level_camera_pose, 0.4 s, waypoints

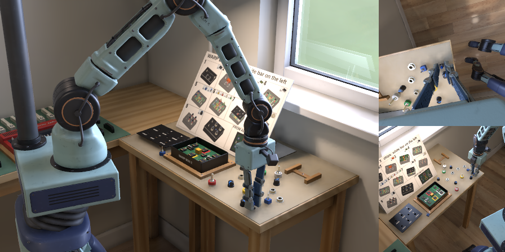R 174 818 1332, 1 100 1, -75 1 -66, 18. Base. Camera 1650, 0 41 91, 100 0 0
R543705583501600501425501434018 B500500500

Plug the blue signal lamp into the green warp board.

R543705583501600501425501434000
